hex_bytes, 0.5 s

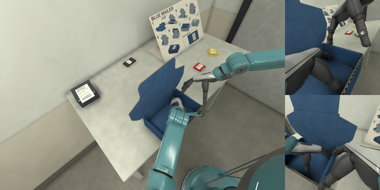R 194 575 377, -31 81 -50, -71 15 69, 96, tips 15 -12 123, 21 105 124, 5 107 125. L 146 649 342, 40 91 12, 27 1 -96, 96, tips 15 12 123, 22 -108 124, 4 -106 125. Base. Camera 675, -8 82 57, 100 10 0

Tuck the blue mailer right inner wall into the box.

7D38017E98167F87F80008008008008067F67FF7F47FC80886B7C87F88008008000008008008007F2815805800800800800800800
